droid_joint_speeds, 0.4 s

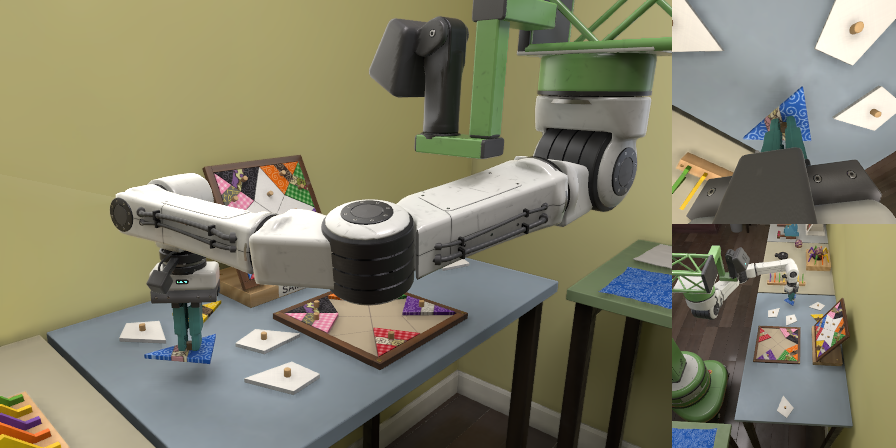R joints -81 79 83 71 -77 -93 53, 750 396 901, 1 1 -100, -66 -75 -1, 10. Torso joints 378. Base. Camera 70 769 1290, 67 -69 -26, -72 -70 0

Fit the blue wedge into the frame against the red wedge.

[-0.22, -0.13, 0.00, 0.85, 0.06, -0.19, -1.85, 1.00, -0.005, 0.000, 0.000, 0.000]
